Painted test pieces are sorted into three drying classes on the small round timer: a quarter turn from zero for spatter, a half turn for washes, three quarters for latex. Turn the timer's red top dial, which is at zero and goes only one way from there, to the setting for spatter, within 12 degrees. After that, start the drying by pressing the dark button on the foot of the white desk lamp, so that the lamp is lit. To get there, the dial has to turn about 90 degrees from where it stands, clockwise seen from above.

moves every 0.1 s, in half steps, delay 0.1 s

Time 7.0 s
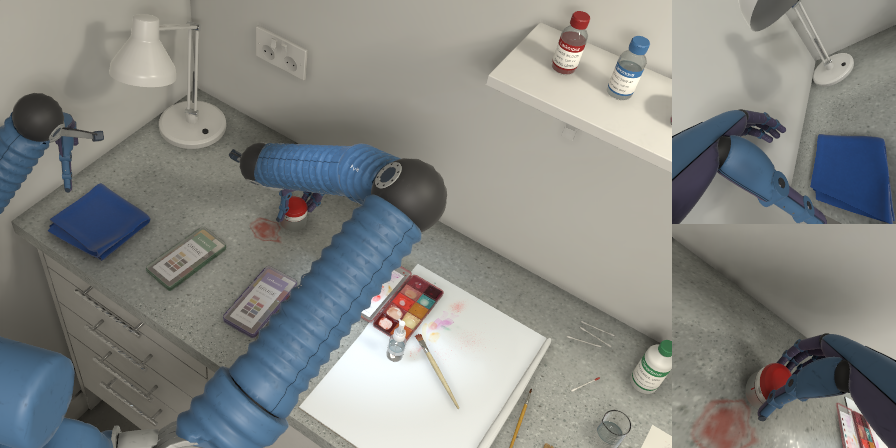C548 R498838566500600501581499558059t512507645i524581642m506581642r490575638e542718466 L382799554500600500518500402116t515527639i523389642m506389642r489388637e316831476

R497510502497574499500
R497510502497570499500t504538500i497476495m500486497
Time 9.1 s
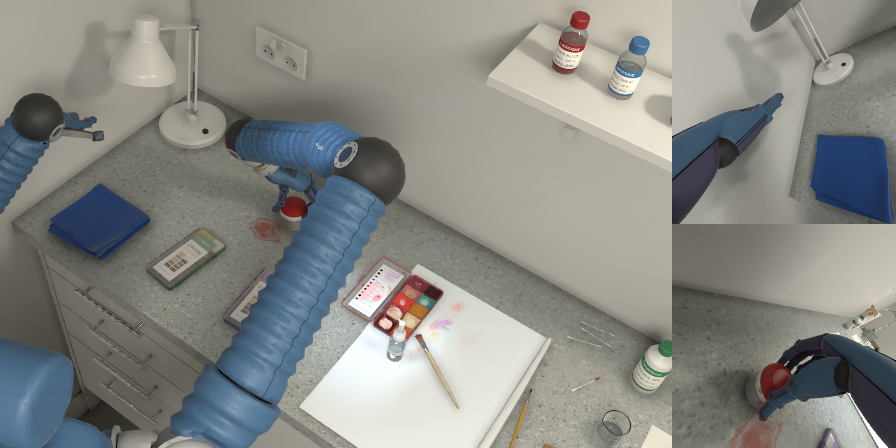C548 R497838568501600501600499495059t511507645i523582642m505582642r489574638e527719478 L382799554500600500518500402022t565385589i528346619m504351636r483350623e316831476

Lt472521514i502526517m501596424r508611439
Lt478516508r506558426
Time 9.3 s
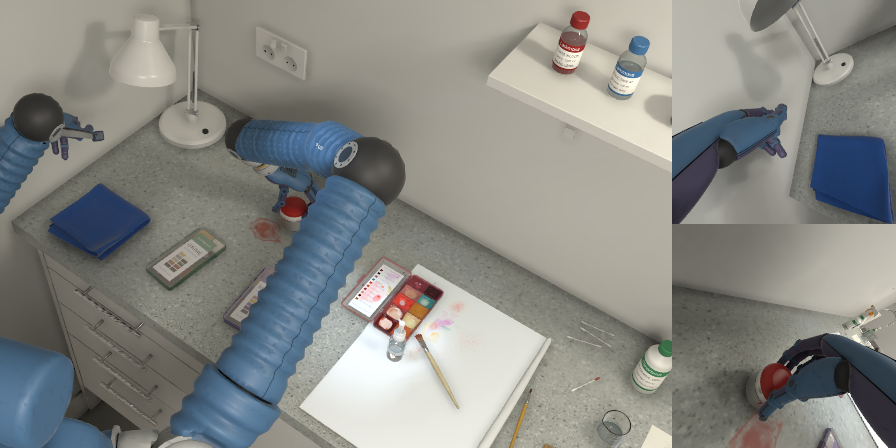C548 R497838568501600501600499495059t511507645i523582642m505582642r489574638e527719478 L382799554500600500518500402000t553397602i530366634m505457619r487444629e316831476

Lt489508502i499510505
Lt497504503m500499493
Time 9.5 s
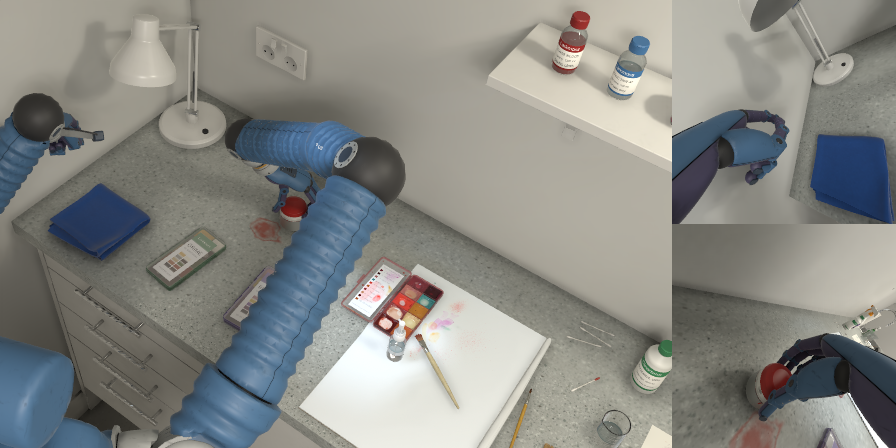C548 R497838568501600501600499495059t511507645i523582642m505582642r489574638e527719478 L382799554500600500518500402000t537408607i530376639m505470571r491474571e316831476

Lt498502502r500500497
R499496498500500500500 Lt498501500r500500497
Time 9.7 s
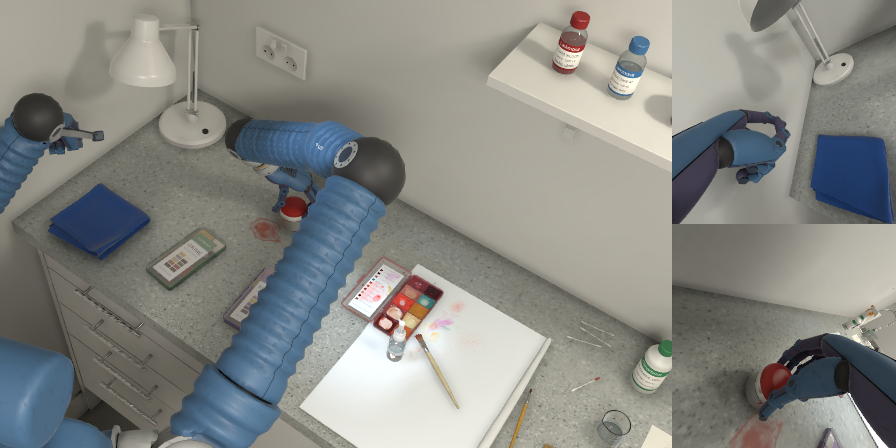C548 R497838568501600501600499496059t511507645i523582642m505582642r489574638e527719478 L382799554500600500518500402000t536410608i529381642m505469568r491474566e316831476

Li500501500
Lr500499497
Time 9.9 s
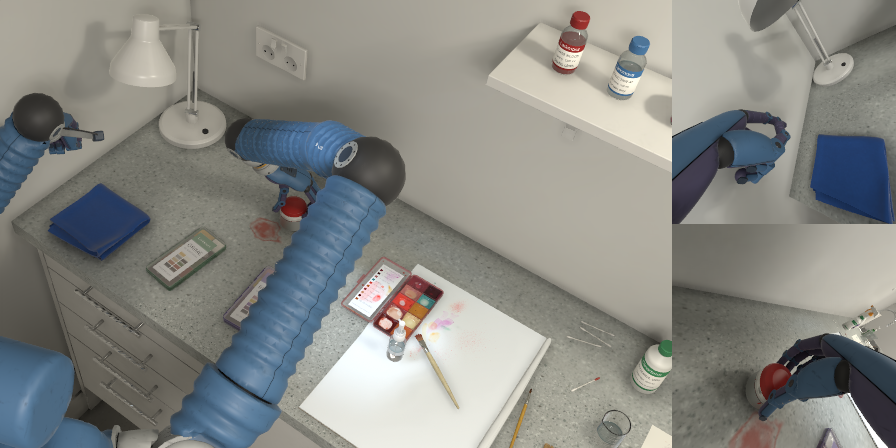C548 R497838568501600501600499495059t511508645i523582642m506582642r489574638e527719478 L382800554500600500518500402000t535410608i529381642m505469568r491474565e316831476

Lt500500499
Lr500498498
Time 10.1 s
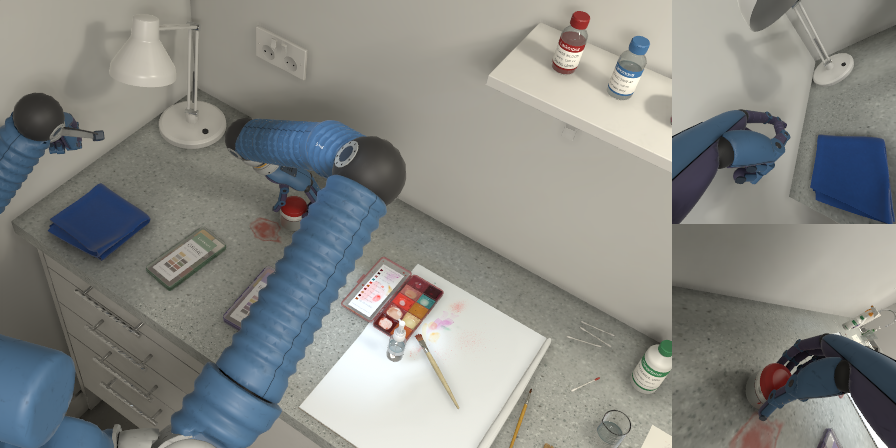C548 R497838568501600501600499495059t511508645i523582642m506582642r489574638e527719478 L382799554500600500518500402000t535410607i529382642m505469568r491473563e316831476

R498494497
Lr500499499
hold
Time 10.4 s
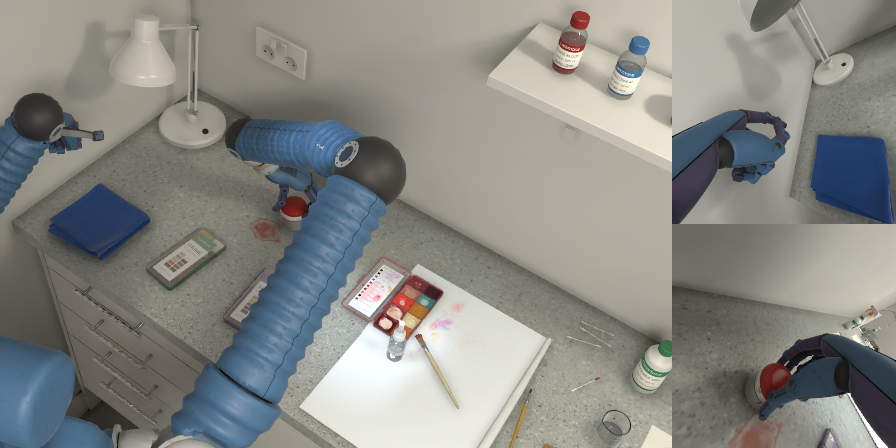C548 R497838568501600501600499496059t512508645i524582642m506582642r489574638e527719478 L382799554500600500518500402000t535410607i529382642m505469568r491471562e315831476

hold
Rt503531501i498480496m500488498 L503514501502502499500e486500496
Rt501512501i499492499m500495499r500499500 L509534508e468496493
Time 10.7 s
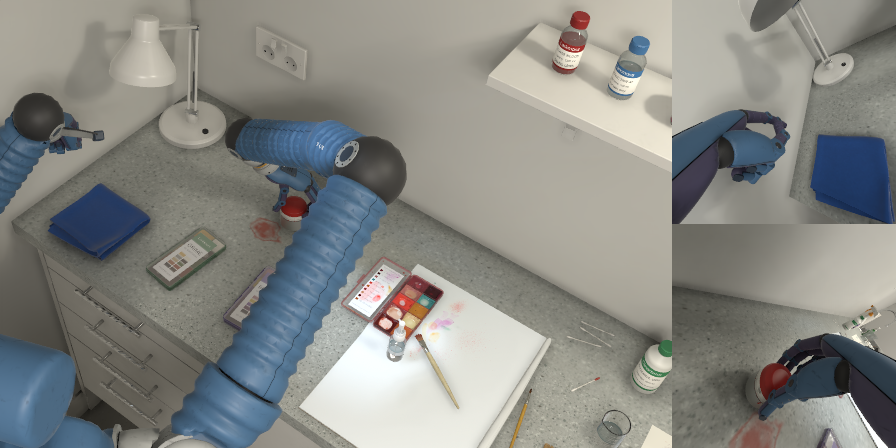C548 R497838568501600501600499496059t512508645i524582642m506582642r489574638e527719478 L382799554500600500518500402000t535410607i529382642m505469568r491471561e315831476

Rt500499500i500501500m500501500r500501500 L519552517504504500500e459492493
L530562524507508501500e460484495
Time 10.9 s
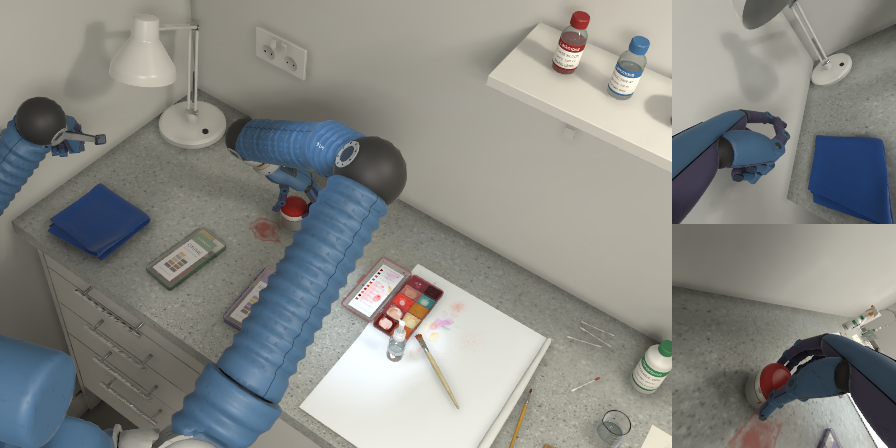C548 R497838568501600501600500496060t512507645i524582643m506582643r489574638e527719478 L383803555500600500517500401000t535410607i529382642m505469568r491471561e312830475

Rr500501500 L498496497500500500500
Rt500501500i500501500m500501500r500502500 L502502499
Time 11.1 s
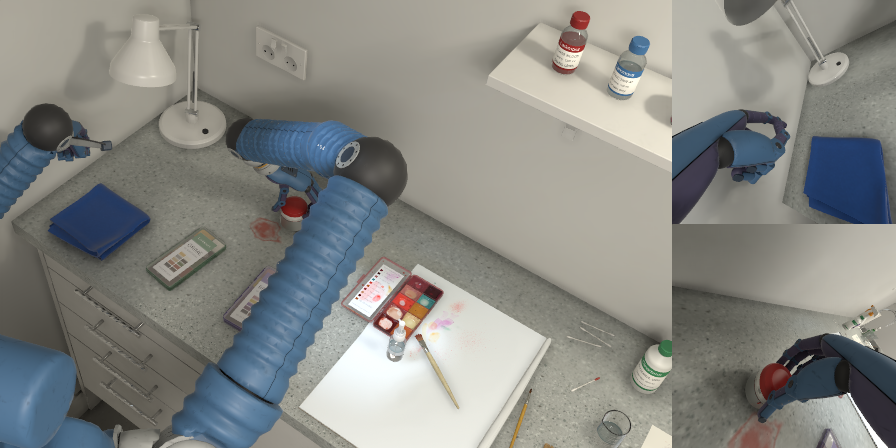C548 R498838567500600501600500495064t512505644i524584643m506583642r489575638e528719477 L385805556500600501516501401000t535410607i529382642m505469568r491471561e310830475

Rt500498500i500502500m500502500r500503500
Rt501492499i500506500m500506500r500508500
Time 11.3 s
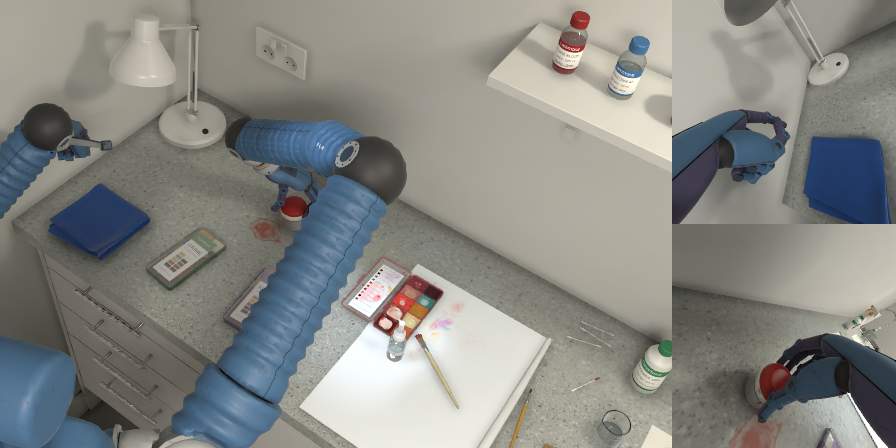C548 R497838568501600501600499496064t512505644i524584643m506584643r489575638e527719478 L385806556500600501516501401000t535410607i529382642m505469568r491471561e311830475

Rt502489498i499506500m500506500r500511500 L498496497
Rt503494498i499501499m500501499r500508500
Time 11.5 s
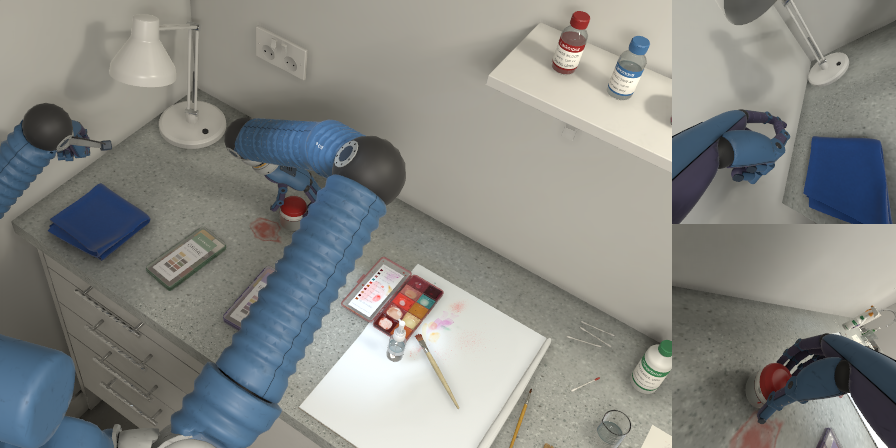C548 R497837568501600501600499496069t512503644i524587643m506586643r489578638e527719478 L385806556500600501516501401000t535410607i529382642m505469568r491471561e311830475

Rt502496498i499501499m500501499r500507500 L518498504504504500500e496486505
Rt501496499i500501500m500502500r500506500 L551502513512510500500e487466510
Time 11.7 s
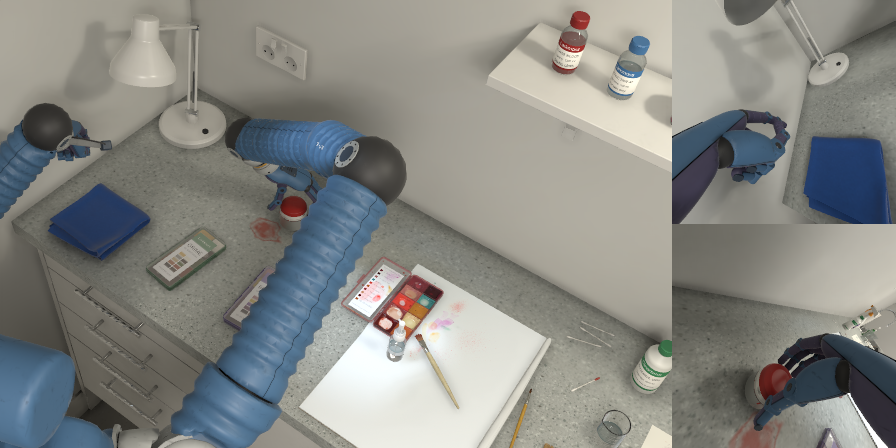C548 R497838568501600501600500495079t513496643i523590642m506590642r489586638e527719478 L385806556500600501516501401000t535410607i529382642m505469568r491471561e311830475

L497496499500500500500
Rm500501500
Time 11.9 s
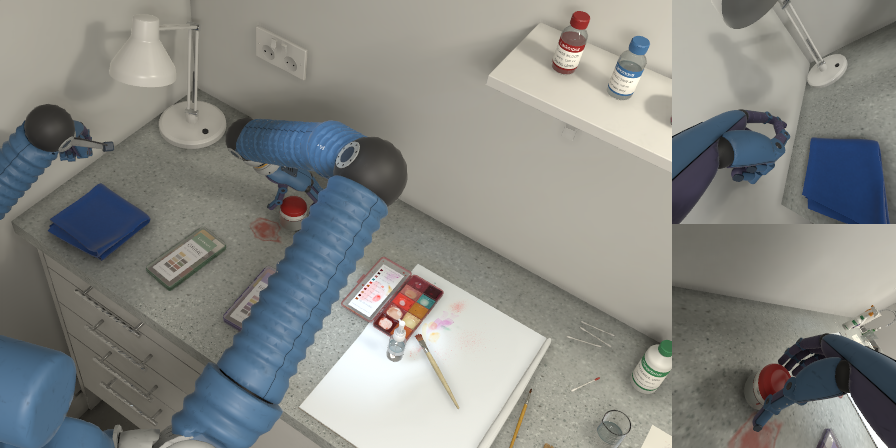C548 R498837567500600501600500495080t514495642i523590642m506590642r489589638e527719478 L386806556500600502515502401000t535410607i529382642m505469568r491471561e310829475

hold
Rt501500500 L498496497
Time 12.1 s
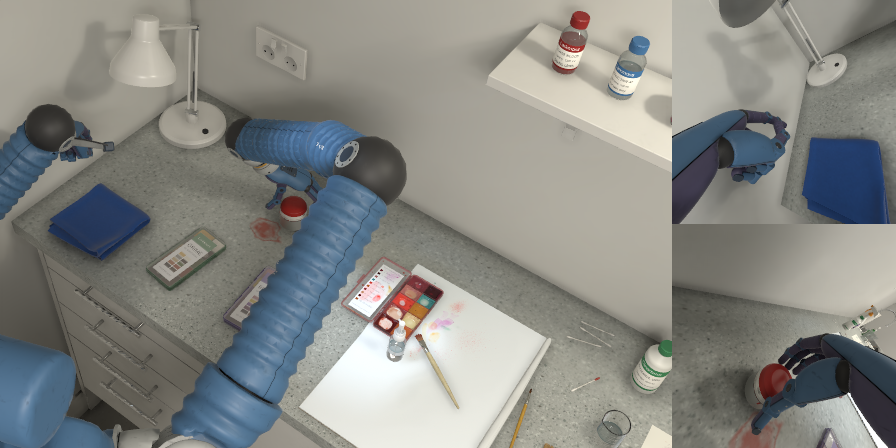C548 R497838568501600501600499496084t514492642i523591642m506591642r489592638e527719478 L386807556500600501515501401000t535410607i529382642m505469568r491471561e311829475

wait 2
L505500502
L522508515502504499500e512496505
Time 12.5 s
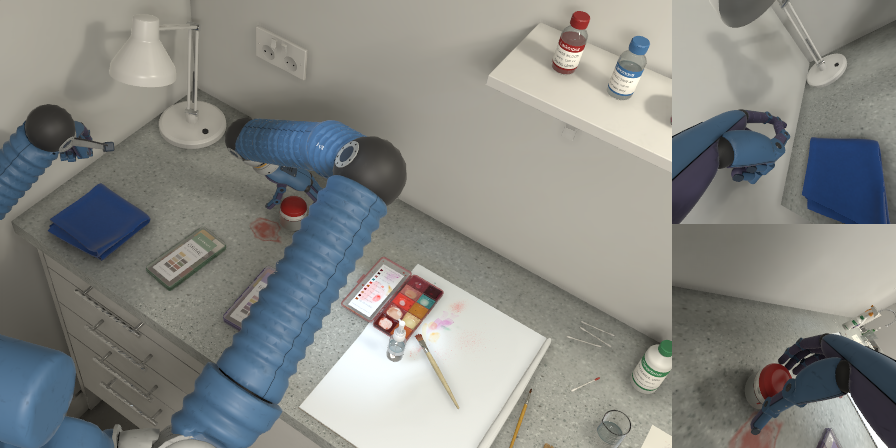C548 R497838568501600501600499495084t515492642i523591642m506591642r489592638e527719478 L386806556500600501515501401000t535410607i529382642m505469568r491471561e311829475

L552520535506508499500e522488510
L583532554509512500500e535480517
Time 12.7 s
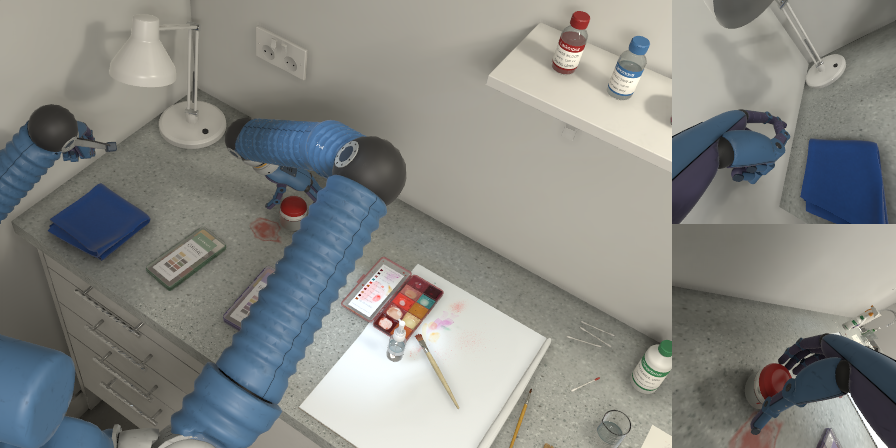C548 R497837568501600501600499495084t515492642i523591642m506591642r489592638e527719478 L388808558500600501514501401000t535410607i529382642m505469568r491471561e312829475

L607548568511516499500e544474521
L620560577515518498500e550470522
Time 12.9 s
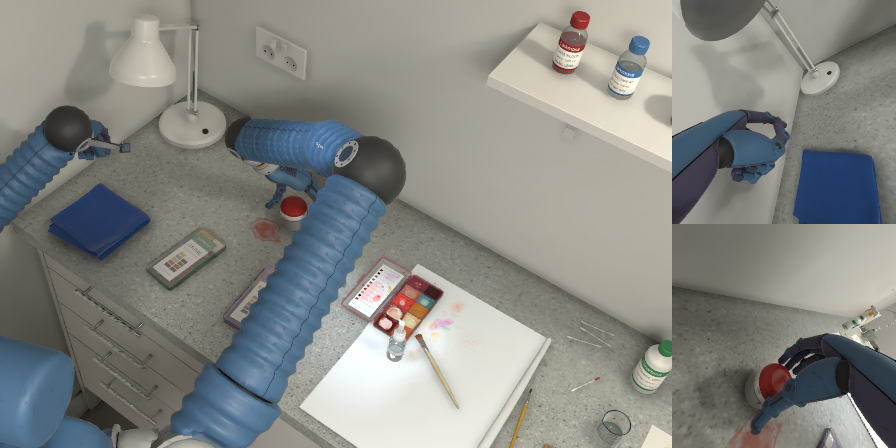C548 R497837568501600501600499495084t515492642i523591642m506591642r489592638e527719478 L396811564500600504510504401000t535410607i529382642m505469568r491471561e315827477

L622566581517518497500e554466522
L614570576517520497500e555468520
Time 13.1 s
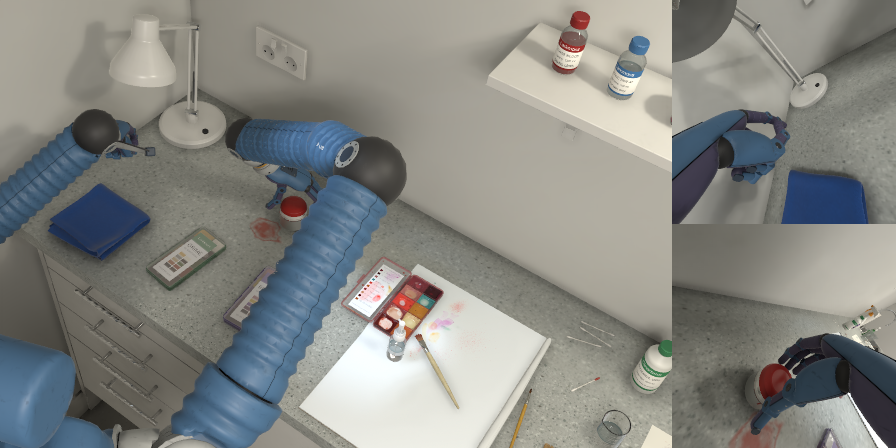C548 R498838568501600501600499496084t515492642i523591642m506591642r489592638e527719478 L409818572500600508504508400000t535410607i529382642m505469568r491471561e320823479

L601566569517518497500e554468518
L582558559517516497500e547472515
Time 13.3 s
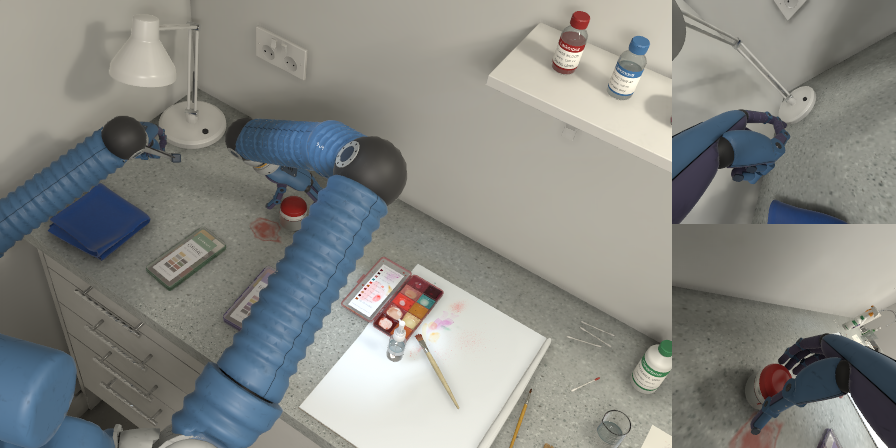C548 R498838568501600501600499496084t515492642i523591642m506591642r489592638e527719478 L421825581501599513497513401000t535410607i529382642m505469568r491471561e325819482

L563546547515514498500e541478511
L542530534512510498500e532484507
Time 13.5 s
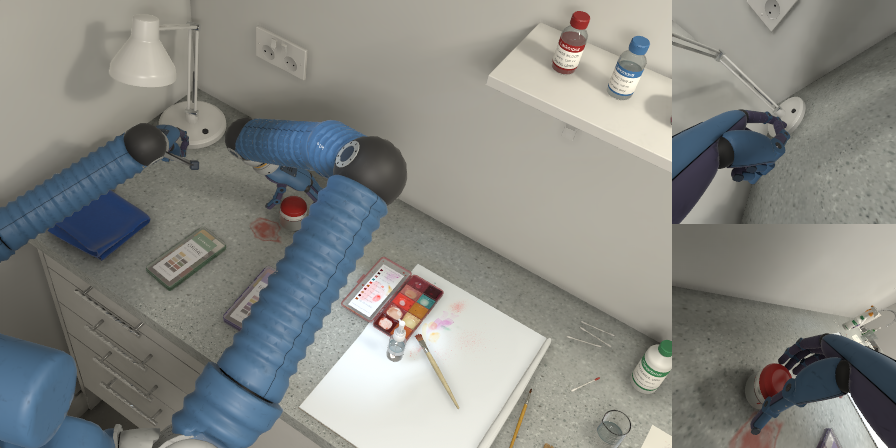C548 R497838568501600501600499496084t515492642i523591642m506591642r489592638e527719478 L430832588502598518491518402000t535410607i529382642m505469568r491471561e330815483

L522516518508506498500e520494503
L506502506
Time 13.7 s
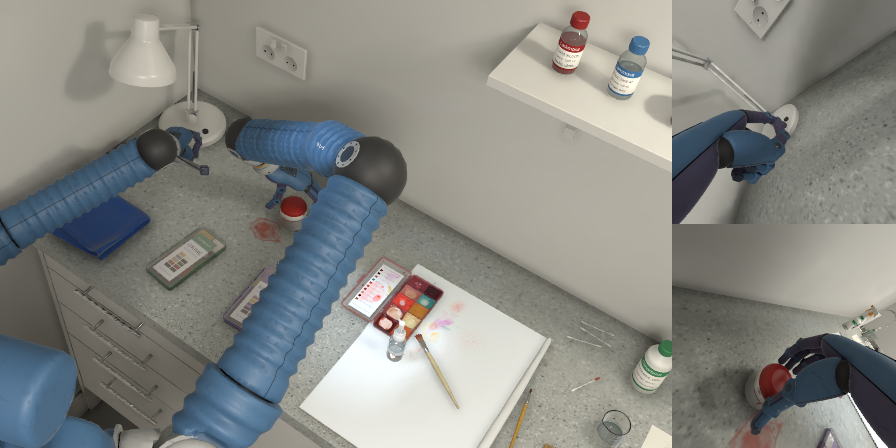C548 R497838568501600501600499496084t515492642i523591642m506591642r489592638e527719478 L436836592502598522488522403000t535410607i529382642m505469568r491471561e333813484

hold
L498496497502500499500
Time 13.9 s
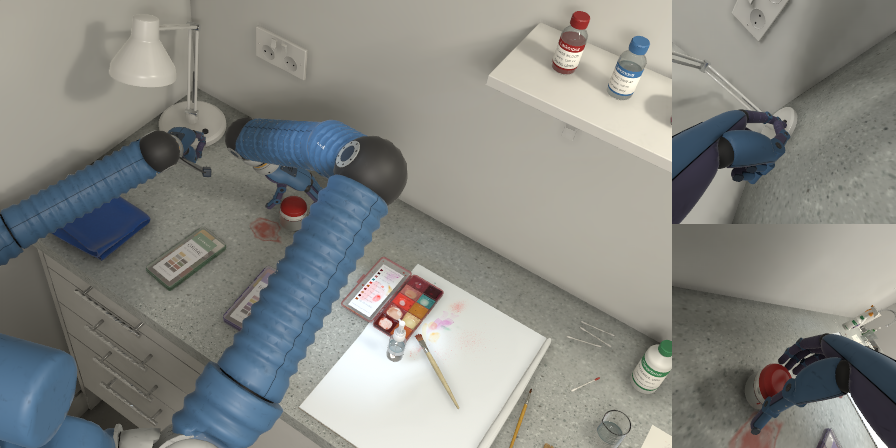C548 R497838568501600501600499495084t515492642i523591642m506591642r489592638e527719478 L436837593503597523487523404000t535410607i529382642m505469568r491471561e333813484

hold
hold
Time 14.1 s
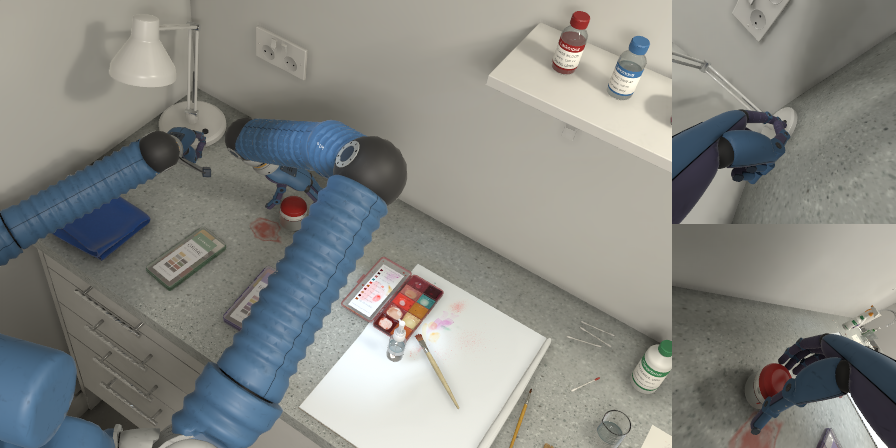C548 R497837568501600501600499495084t515492642i523591642m506591642r489592638e527719478 L436837593503597524487524404000t535410607i529382642m505469568r491471561e333813484

L499496498
R498492497t500499500i500501500m500501500r500501500 L500496500
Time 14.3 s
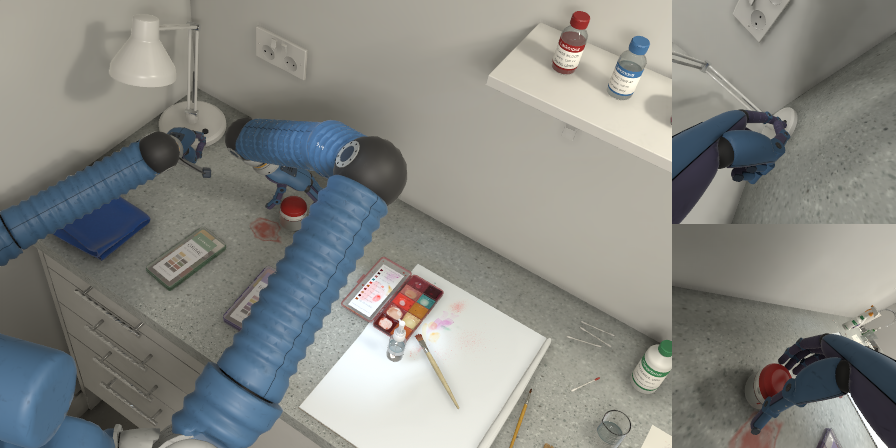C548 R497838568501600501600499495084t515492642i523591642m506591642r489592638e527719478 L437837593503597524487524404000t535410607i529382642m505469568r491471561e333813484

R498482497e515520503 L498496513500498500500e516476507
R498468497e533530497 L498496529500496500500e520452511
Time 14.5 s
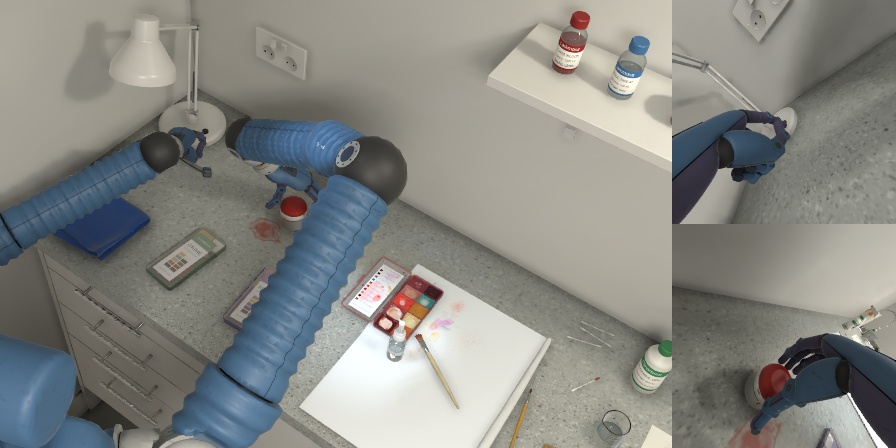C548 R497837568501600501600499496085t515492642i523591642m506591642r489592638e527719477 L437837594503597524487524404000t535410607i529382642m505469568r491471561e333813484

R500452496e543534491 L498496545498494501500e532436516
R499438489e535518485 L497502555497492499500e547432515
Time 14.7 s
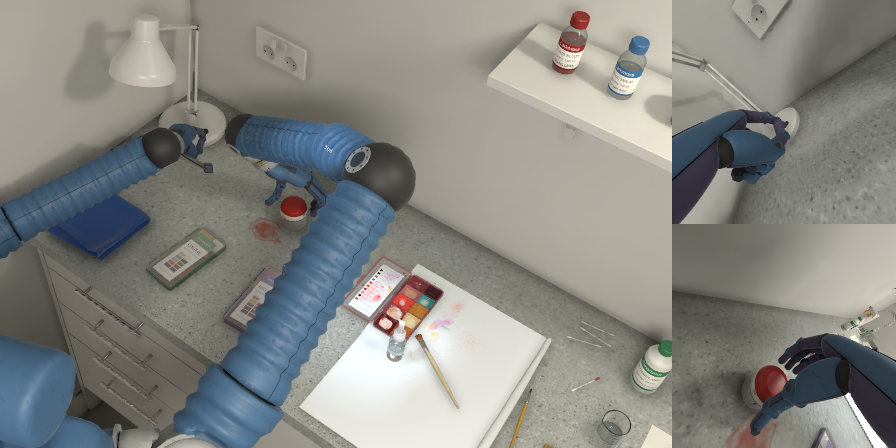C548 R497833567501600501600499495086t515491642i523592642m506591642r489593638e531721476 L436837598502597523489524403000t535410607i529382642m505469568r491471561e334808486

R495432466e527494475 L493504561497490499500e558434513
R488432447t500498502i500503500m500503500r500503500 L492504560497490499500e566442506
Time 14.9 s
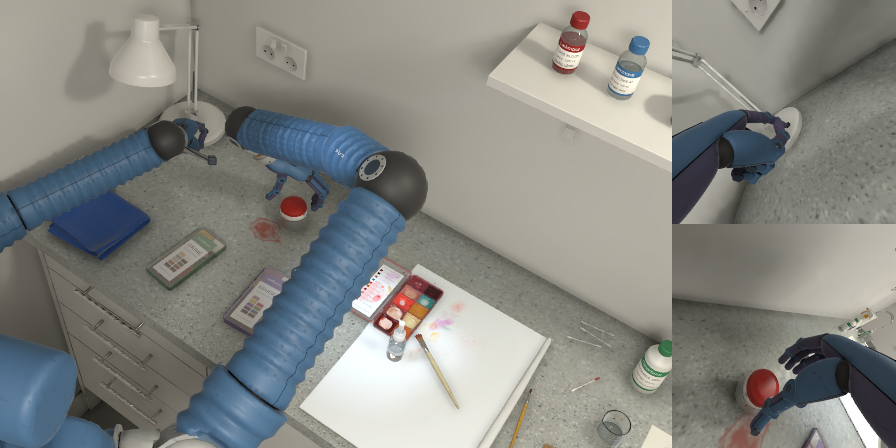C548 R498827566501600501600500495086t515491642i523592642m506591642r489593638e536722474 L436838604502598522492522403000t535410607i529382642m505469568r491471561e338801487

R487448436t500496500i500505500m500505500r500505500 L494504547499492498500e569472504
R488464438t500496501i500502500m500502500r500502500 L495504535500494500500e562494499
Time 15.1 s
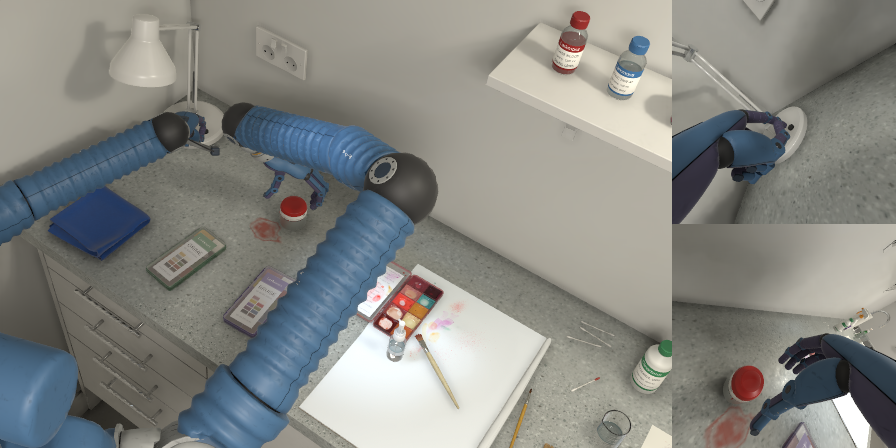C548 R496821560501600501600499496088t515491643i523593642m506593642r489594638e539719470 L436839611501598521495521402000t535410607i529382642m505469568r491471561e343794488

R490480446t500495498i500503500m500504500r501504500 L497504523e549502497
R493490460t500496499i500503500m500504500 L499502510
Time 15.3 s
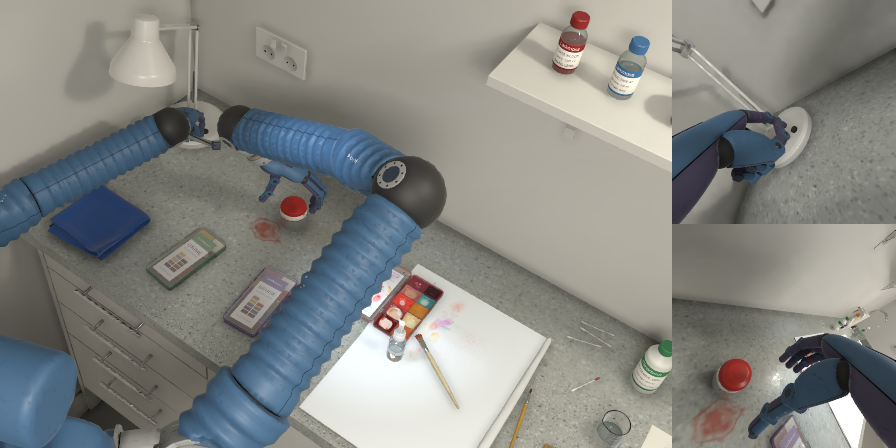C548 R495818554501600501600499496093t515488643i523595642m506595642r489596638e541717466 L435840614501598520497520402000t535410607i529382642m505469568r491471561e348793488

R495492480 L498498504
hold
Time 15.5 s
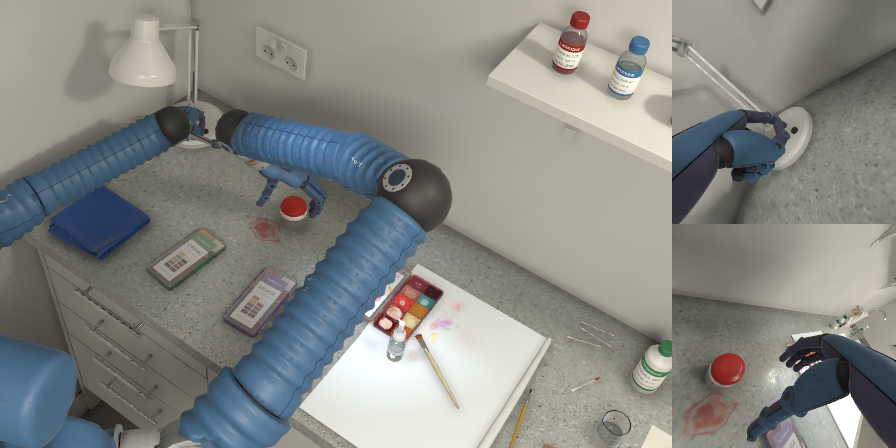C548 R495818551501600501600499496098t515486643i523598642m506598642r490599638e543716464 L435840615500598521497521402000t535410607i529382642m505469568r491471561e350792488

hold
hold
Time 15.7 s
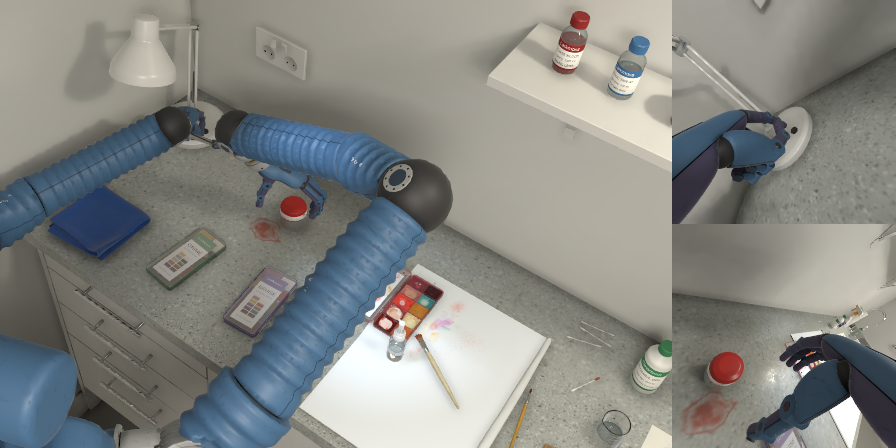C548 R495818550501600501600499495100t515484642i523598642m506599642r490599638e543716463 L435841615500598521497521402000t535410607i529382642m505469568r491471561e350793488

R498496497
L500494496
L499494494
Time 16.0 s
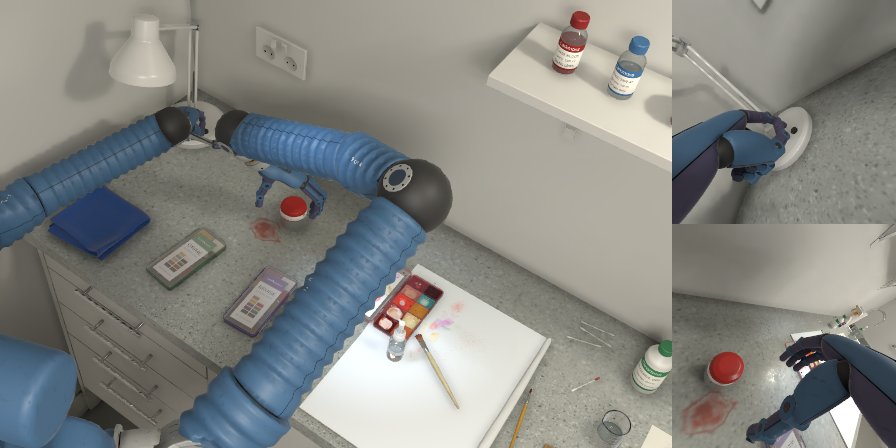C548 R495818550501600501600499495100t515484642i523598642m506599642r490599638e543716463 L435840615500598521497521402000t535410607i529382642m505469568r491471561e350793488

R496496498 L496492493
L494492494
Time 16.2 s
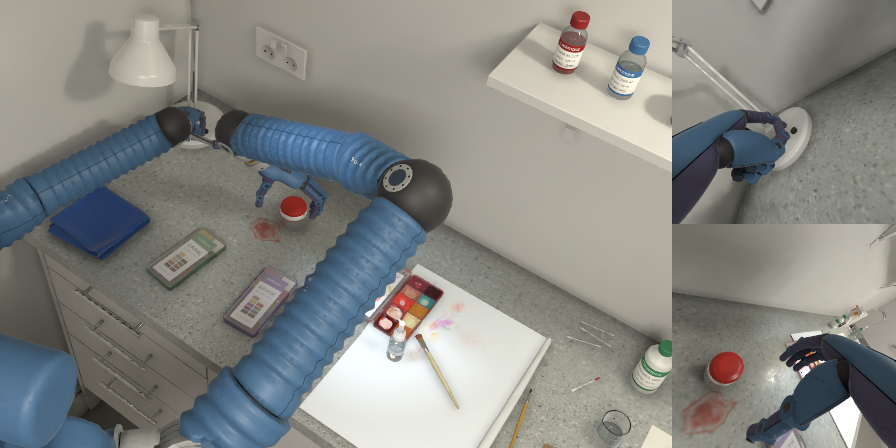C548 R495818550501600501600499496100t515484642i523598642m506599642r490599638e543716463 L436840615500598521497521402000t535410607i529382642m505469568r491471561e350793488

hold
hold
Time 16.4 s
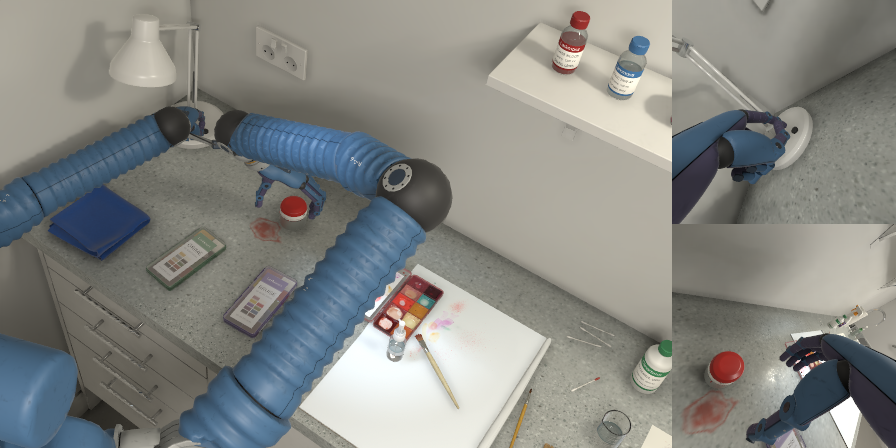C548 R495818550501600501600499495100t515484642i523598642m506599642r490599638e543716464 L435840615500598521497521402000t535410607i529382642m505469568r491471561e349792488

hold
L501498497
L501502497
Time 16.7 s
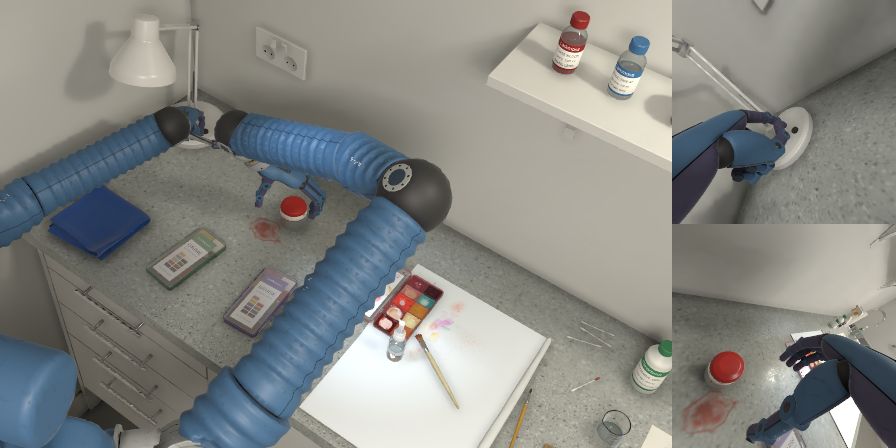C548 R495818550501600501600499496100t515484642i523598642m506599642r490599638e543716464 L435840615500598521497521402000t535410607i529382642m505469568r491471561e349792488

R498496497 L501504497
L501506497
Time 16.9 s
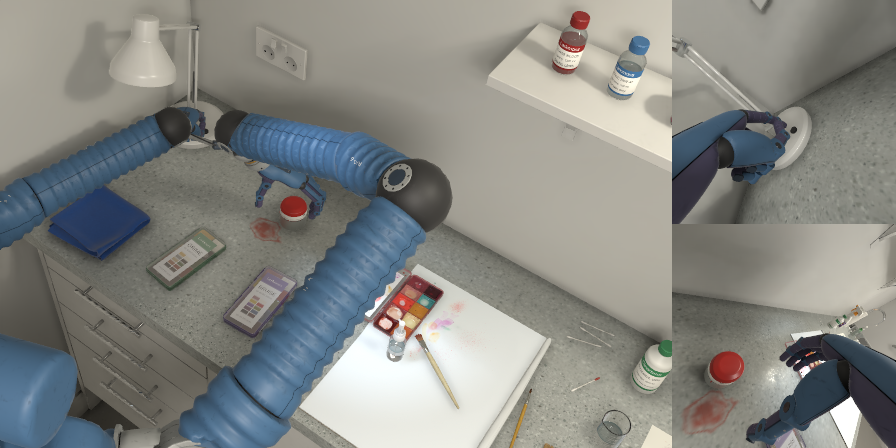C548 R495818550501600501600499496100t515484642i523598642m506599642r490599638e543716464 L435841615500598521497521402000t535410607i529382642m505469568r491471561e350793488

L503506498
L503504498
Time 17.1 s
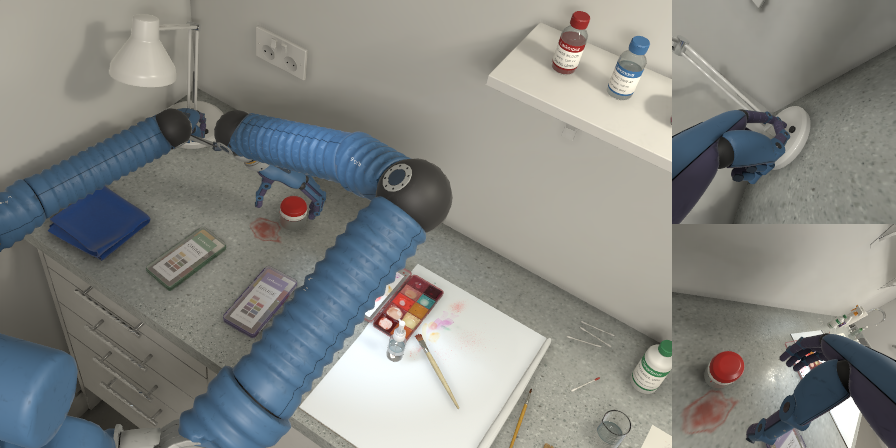C548 R495818550501600501600499496100t515484642i523598642m506599642r490599638e543716464 L436842615500598521497521402000t535410607i529382642m505469568r491471561e350793488

L502504496
L501506497
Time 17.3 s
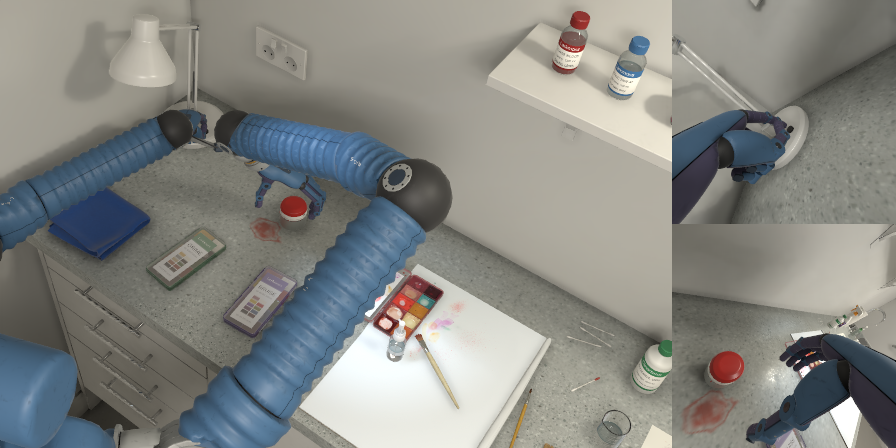C548 R495818550501600501600499496100t515484642i523598642m506599642r490599638e543716463 L436843615500598521497521402000t535410607i529382642m505469568r491471561e351794488

L498508497
L498506497
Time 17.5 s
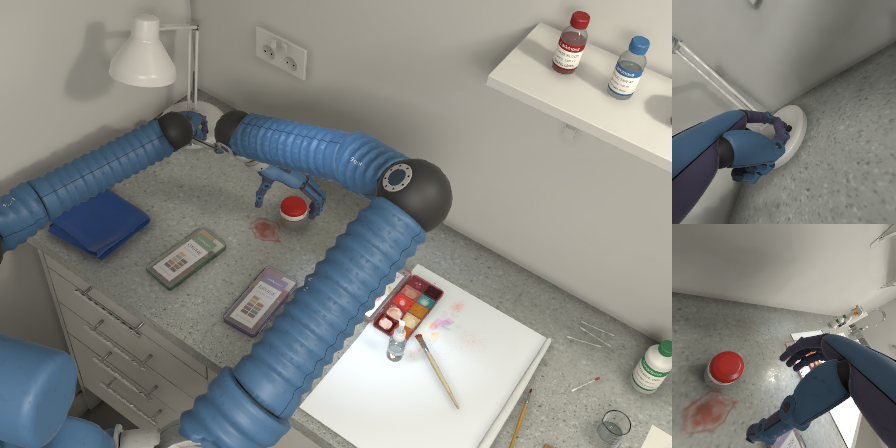C548 R495818550501600501600499495100t515484642i523598642m506599642r490599638e543716463 L437844615500598521497521402000t535410607i529382642m505469568r491471561e351794488

L496508498
L498508497
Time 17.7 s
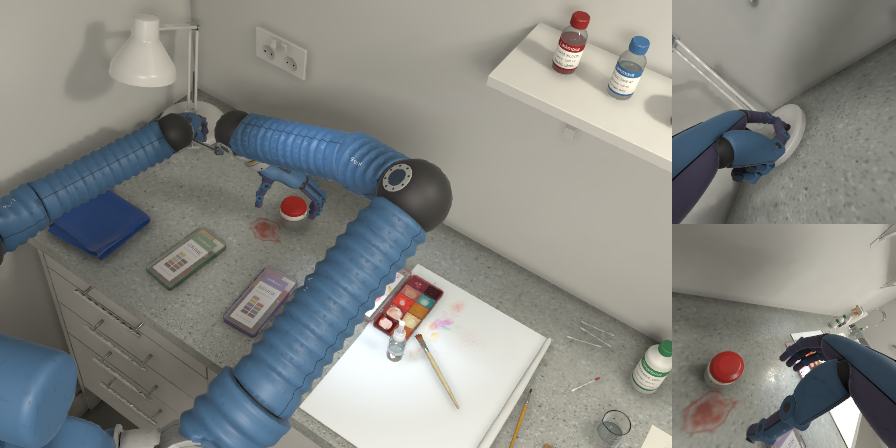C548 R495818550501600501600499495100t515484642i523598642m506599642r490599638e543716463 L437845615500598521497521402000t535410607i529382642m505469568r491471561e351795488

L498508497
L498508497
